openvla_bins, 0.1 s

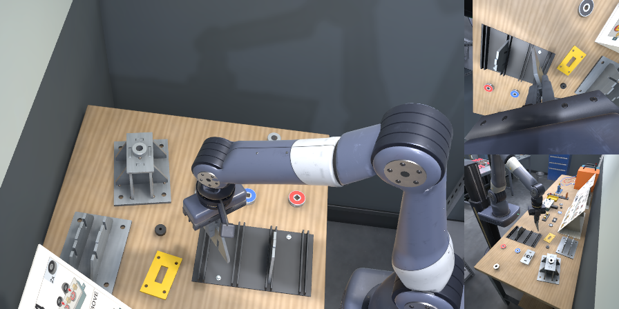R -36 145 1254, -5 59 81, -85 40 -34, 6. Base. Camera 2092, 6 -58 -81

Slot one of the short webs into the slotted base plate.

111 128 127 128 119 117 0 128 128 128
